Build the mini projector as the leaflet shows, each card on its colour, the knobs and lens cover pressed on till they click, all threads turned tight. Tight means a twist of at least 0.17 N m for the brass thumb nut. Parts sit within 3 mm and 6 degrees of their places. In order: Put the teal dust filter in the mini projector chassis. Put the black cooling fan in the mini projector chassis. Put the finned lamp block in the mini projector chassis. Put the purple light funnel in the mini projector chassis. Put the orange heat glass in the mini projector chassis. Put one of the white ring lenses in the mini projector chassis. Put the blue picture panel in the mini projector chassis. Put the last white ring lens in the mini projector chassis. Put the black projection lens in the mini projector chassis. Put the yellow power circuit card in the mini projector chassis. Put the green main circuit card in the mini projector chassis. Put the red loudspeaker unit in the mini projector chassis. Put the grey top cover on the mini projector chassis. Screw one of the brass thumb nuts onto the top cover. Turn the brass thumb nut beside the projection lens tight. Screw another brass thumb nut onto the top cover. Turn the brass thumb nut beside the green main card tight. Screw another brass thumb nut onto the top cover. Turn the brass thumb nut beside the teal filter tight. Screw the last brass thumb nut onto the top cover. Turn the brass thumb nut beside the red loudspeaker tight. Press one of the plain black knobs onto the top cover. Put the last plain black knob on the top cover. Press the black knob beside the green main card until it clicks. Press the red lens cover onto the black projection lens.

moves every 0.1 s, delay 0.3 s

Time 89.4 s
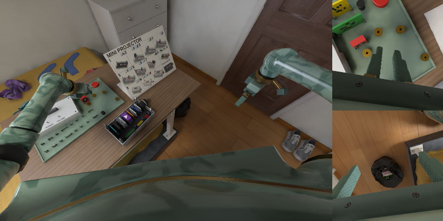C560 R597622338500600500425500434110e626557273 L388637359496588548600500508020e390585261 E492560

B497505495
B496505494
B495506493
R500499499 B495507493
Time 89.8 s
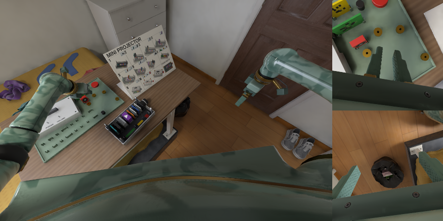C560 R597622339500600500425500434110e626557273 L388637360496588548600500508020e391585261 E492560

B495507493
B495507492
B494508492
B494509491
